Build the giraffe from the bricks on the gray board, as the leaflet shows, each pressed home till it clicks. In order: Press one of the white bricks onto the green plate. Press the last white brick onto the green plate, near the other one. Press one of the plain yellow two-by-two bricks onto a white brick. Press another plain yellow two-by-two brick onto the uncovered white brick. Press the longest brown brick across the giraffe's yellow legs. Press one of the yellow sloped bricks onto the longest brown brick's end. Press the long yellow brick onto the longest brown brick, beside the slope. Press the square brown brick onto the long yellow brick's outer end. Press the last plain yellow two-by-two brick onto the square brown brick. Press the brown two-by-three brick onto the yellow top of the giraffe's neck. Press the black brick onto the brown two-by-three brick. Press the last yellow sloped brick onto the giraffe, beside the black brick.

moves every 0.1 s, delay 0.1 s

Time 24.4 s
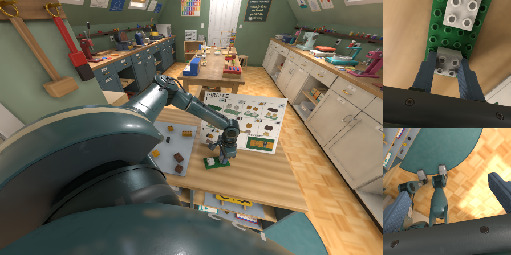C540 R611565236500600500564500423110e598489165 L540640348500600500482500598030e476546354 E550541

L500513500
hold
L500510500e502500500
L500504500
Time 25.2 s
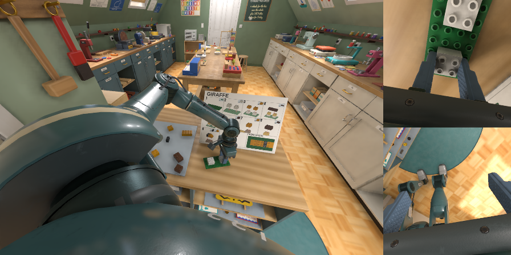C540 R611564236500600500564500423110e597489165 L539639348500600499483500598030e476545354 E550541

hold
L500500500500500500520
hold
hold
hold
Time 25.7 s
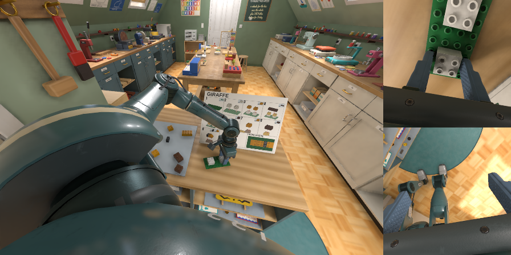C540 R611564236500600500564500423110e597489165 L539639348500600500483500598048e476545354 E550541

hold
hold
L500495499
L500487499
L494480505
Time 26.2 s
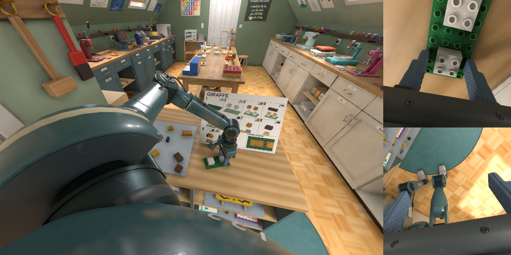C540 R611565236500600500564500423110e597489165 L539637347500600499483501598050e475544354 E550541

L482476515500498500500
L471480523500496500500
L464487529500496500500
L461492532500495501500e463494497
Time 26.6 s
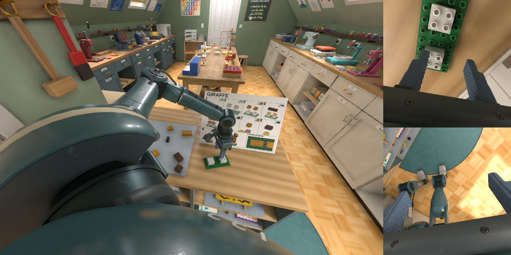C540 R611565236500600500564500423110e597489165 L530628355500600500479500598050e461540354 E550541

L460495532500495501500e464494495
L459496532500495500500e467497494
L460497532500495500500
L460496533500495500500
